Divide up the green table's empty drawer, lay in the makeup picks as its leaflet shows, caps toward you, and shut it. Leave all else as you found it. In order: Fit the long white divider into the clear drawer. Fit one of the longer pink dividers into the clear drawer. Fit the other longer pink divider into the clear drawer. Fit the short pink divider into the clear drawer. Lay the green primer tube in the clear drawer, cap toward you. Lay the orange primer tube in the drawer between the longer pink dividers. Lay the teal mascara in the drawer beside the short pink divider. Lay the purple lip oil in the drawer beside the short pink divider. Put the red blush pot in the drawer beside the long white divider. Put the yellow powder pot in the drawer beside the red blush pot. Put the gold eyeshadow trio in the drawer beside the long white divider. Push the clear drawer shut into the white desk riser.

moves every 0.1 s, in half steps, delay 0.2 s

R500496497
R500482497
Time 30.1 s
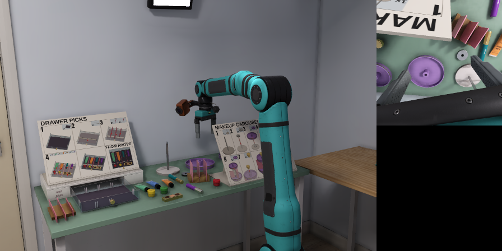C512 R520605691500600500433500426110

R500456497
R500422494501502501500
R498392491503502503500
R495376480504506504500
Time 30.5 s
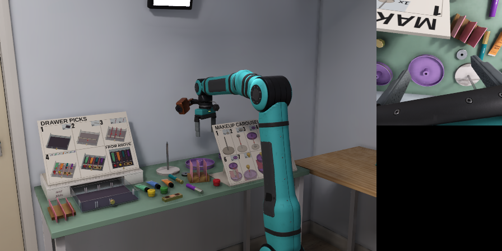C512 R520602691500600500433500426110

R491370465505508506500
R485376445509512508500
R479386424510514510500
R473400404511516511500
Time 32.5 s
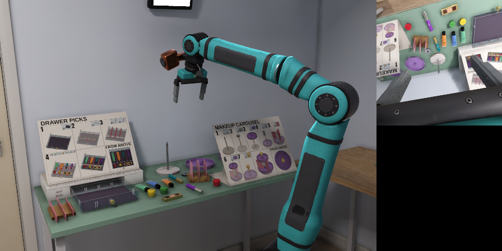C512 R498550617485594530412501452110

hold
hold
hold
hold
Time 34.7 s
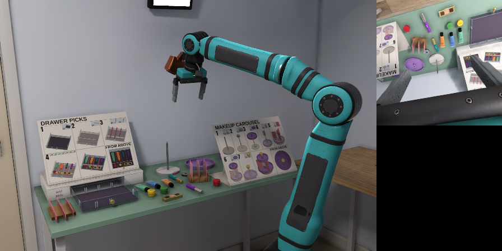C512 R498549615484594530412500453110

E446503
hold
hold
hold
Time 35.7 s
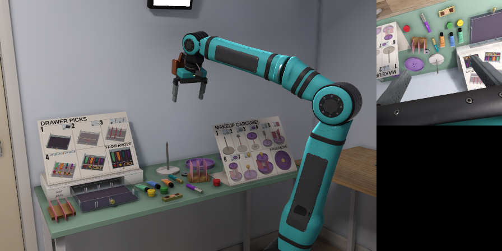C512 R498549615484594530412500453110

B492468500
B489456500
B487448500
B485442500
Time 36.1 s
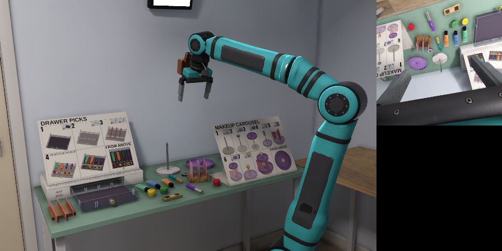C512 R506549620484594530412500453110

B484439499
B484440499
B486444500
B488451500
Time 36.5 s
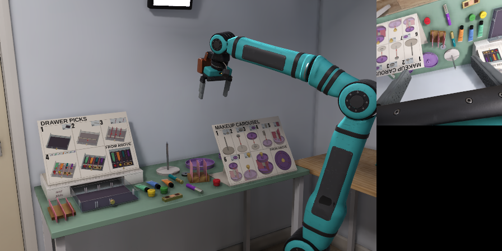C512 R528549634484594530412500453110

B490461500
B493472500
B496485500
hold
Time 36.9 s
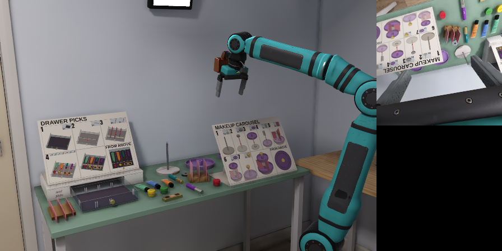C512 R545549646484594530412500453110

hold
hold
hold
R505500503500500500460
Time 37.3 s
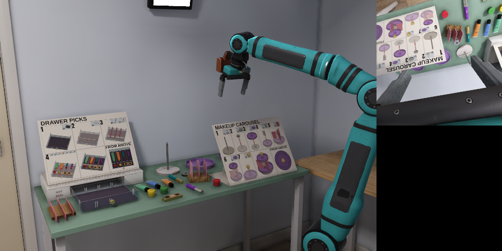C512 R546549647484594530412500453110

R511510522498500499460
R519524546498500499460
R529540577496500498460
R539552600495500497460
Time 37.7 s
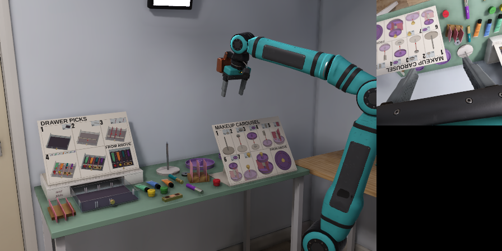C512 R547550648484594530412500453072

R545560615495500497473
R547562620495500497500
R549564621495500497500
R548564623495500497500
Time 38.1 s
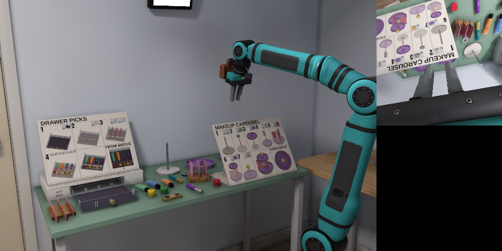C512 R553559664485595527412499453022

R550566622496500495500
R549566624496500495500
R550566622496500495500
R548566621
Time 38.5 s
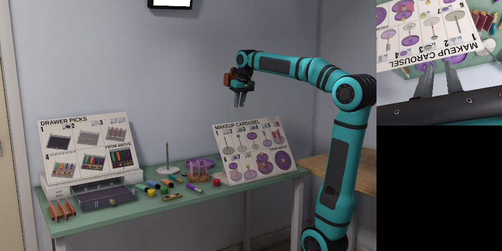C512 R560569684487596523412499453022

R548566621496500495500
R548566621496500495500
R548566621496500495500
R549568620495500497500
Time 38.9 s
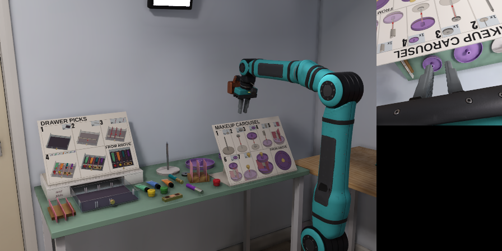C512 R567580704489597521412500453022

R547568619495500497500
R547568619495500497500
R547568619496500495500
R550570618496500495500
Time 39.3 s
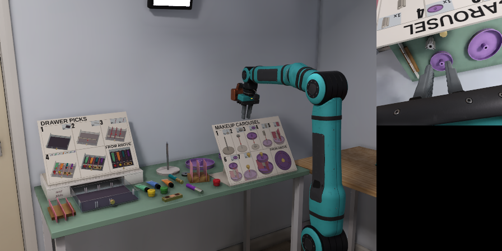C512 R575591723490598517412499453022

R548568617496500495500
R548570617495500497500
R548568617495500497500
R548570617495500497500
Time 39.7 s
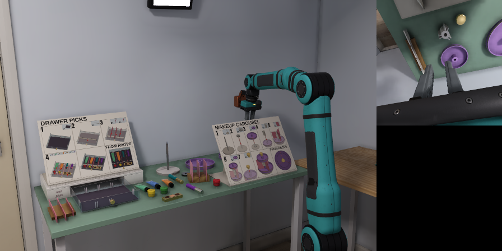C512 R582603743492599514412500452022

R547566614496500495500
R543562605
R537552588497500496500
R528538565
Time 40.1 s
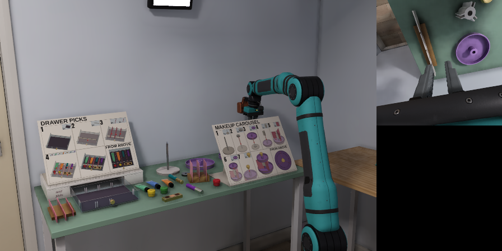C512 R590614762494599511412499452022

R518522539
hold
hold
hold
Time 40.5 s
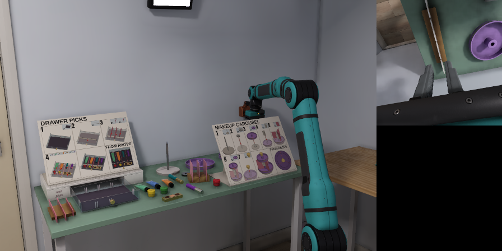C512 R594621772495599509412500452022

hold
hold
hold
R497496496
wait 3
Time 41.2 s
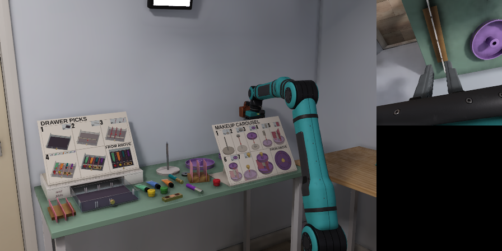C512 R594621773495599510412500452022

hold
R497522505
R492552514498498499500
R489586521
R488606523
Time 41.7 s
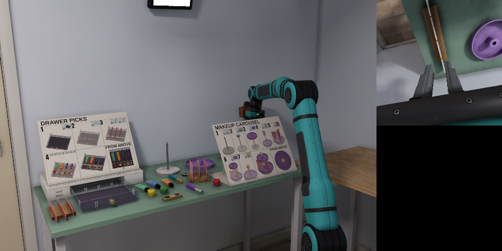C512 R594622773495599510412500452022

R489610519
R491606516
R492588510
R496568503
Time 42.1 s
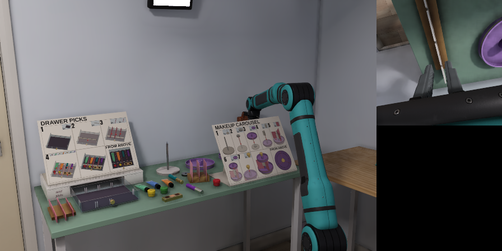C512 R592639777495600508412500452022

R498542499
hold
hold
hold
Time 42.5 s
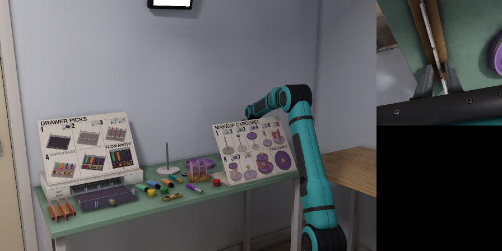C512 R592650778495600509412500452022

hold
R501496498500500500478
hold
hold
hold
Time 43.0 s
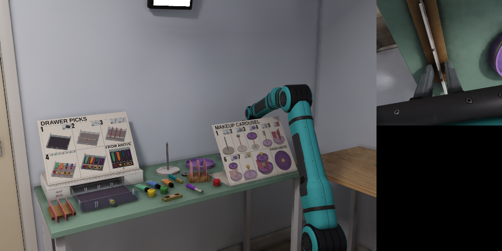C512 R592651778495600509412500452011

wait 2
R499474497
R497448496
R484420487500496500500
R465404472500490500500
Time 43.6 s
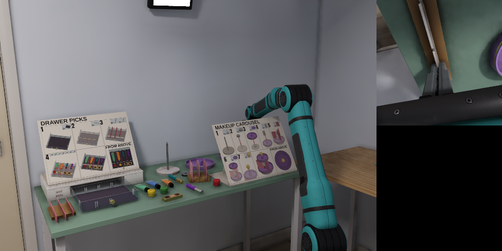C512 R592650778495600508412500452002

R439408450500480500500
R415420431500472500500
R400436418500468500500
R392448410500466500500
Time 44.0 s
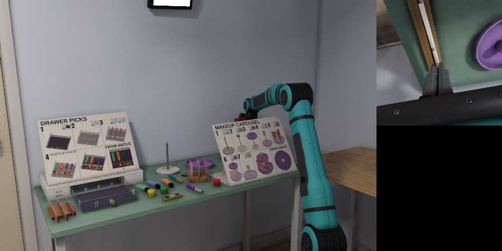C512 R587637775495600508415500448002

R390458406500466500500
R389464405497466500500
R389470403497466500500
R386474402497466500500
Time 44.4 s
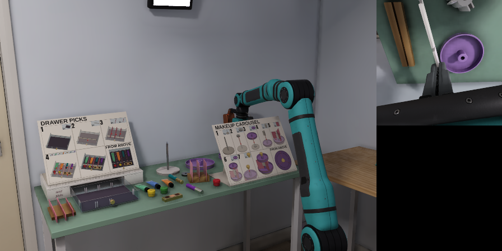C512 R571628762494600508426501433002

R387476401499466501500
R387478399500468500500
R388478399500468500500
R391480398500468500500
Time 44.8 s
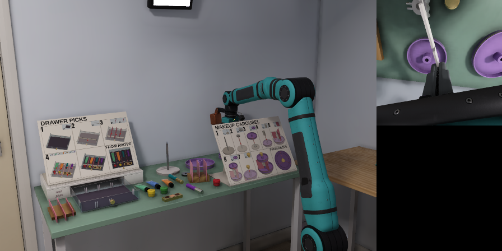C512 R553624746493600505440500420002

R391484398498468501500
R389484397498470501500
R389486397498470501500
R389488397500472500500
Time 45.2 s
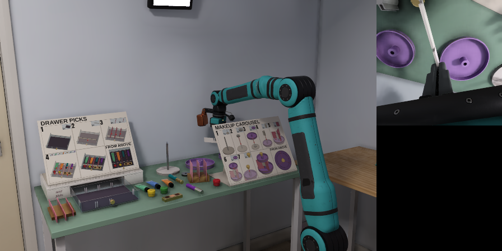C512 R535622731493600504455501411002

R391490396500472500500
R391490397500472500500
R391492396498472501500
R390494395498472501500
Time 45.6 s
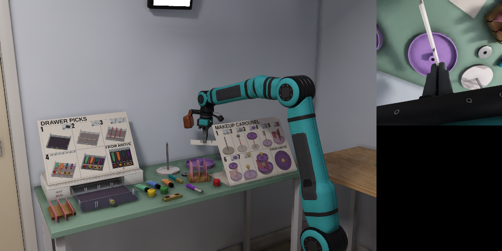C512 R517620714493600503470501405002

R392496396498472500500
R392496395498474500500
R393498395498474500500
R391498396500474500500
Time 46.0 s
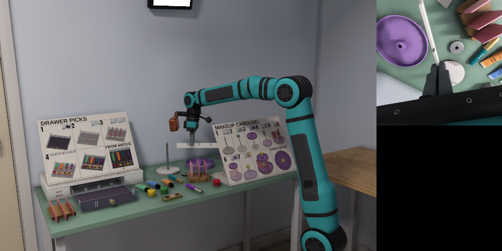C512 R500619698493600502485500401002

R391500396500476500500
R391502397500476502500
R393504397498476502500
R392506395498476502500
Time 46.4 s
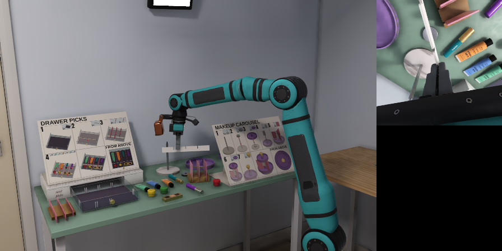C512 R482619682493600500499500400002

R394508396498478502500
R393508398500478502500
R394512398500480502500
R392512398500480502500
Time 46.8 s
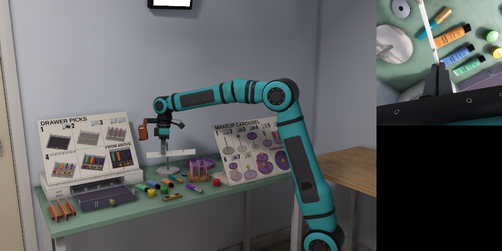C512 R465620665493600499512500401002

R393516397500480502500
R393518398499480504500
R395520397497480503500
R395520399497482503500
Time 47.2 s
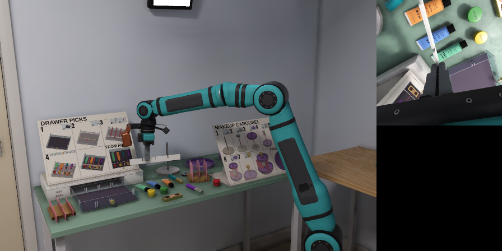C512 R447623649493600498524500403002

R397524400497482503500
R394526400498482506500
R396528399498482506500
R395530399498484506500
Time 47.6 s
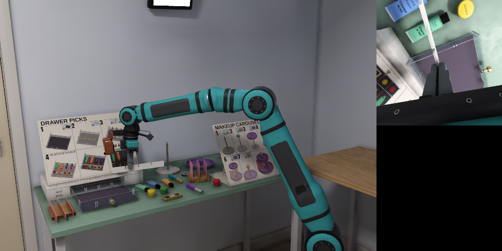C512 R430627633492600497534500406002

R399532404498486506500
R406534410498486505500
R422528426497488505500
R443520443
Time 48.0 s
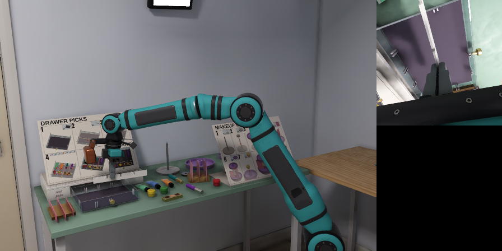C512 R413632617489599495542500409002

R465510467498494504500
hold
hold
hold
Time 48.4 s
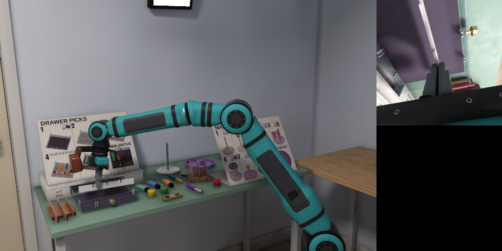C512 R402636607488599494547500412002

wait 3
R504496502
R505496503
hold
R504496502
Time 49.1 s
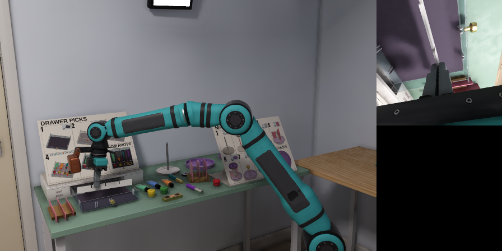C512 R401636606487599493548500412002

hold
hold
R504506497
R506514497500502500500
R505518496
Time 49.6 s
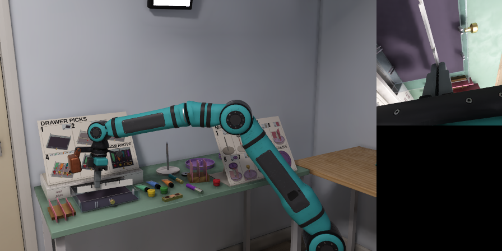C512 R401636606487599493548500412002

R505518498
R506512501
R509506505
R507500504
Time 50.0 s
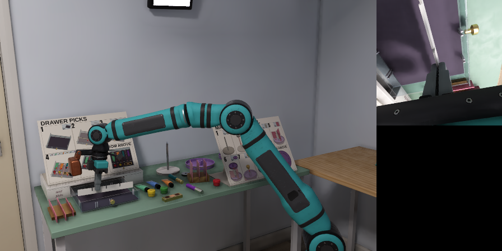C512 R402640606487599493547500412002

R505500503
R504506500
R504512500
R503518499501500498500
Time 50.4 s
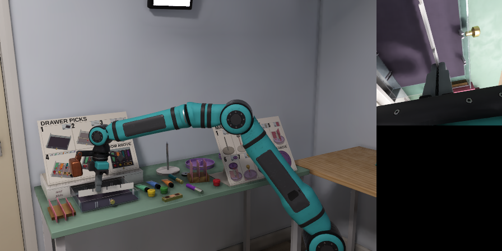C512 R402641606487599493547500412002

R503522499
R502532501502500496500
R502536501502500496500
R502532501
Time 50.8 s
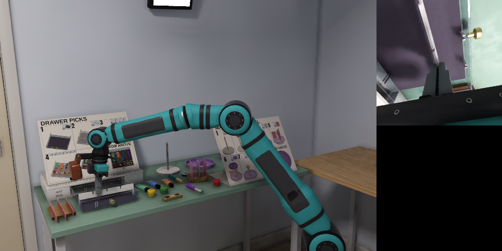C512 R402644606489599494548500412002

R502526501502500496500
R502516501
hold
hold
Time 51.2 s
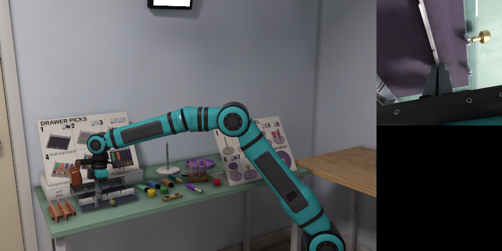C512 R402649606491599495548500412002

hold
R503500499501502498511
hold
R503498499501500498500
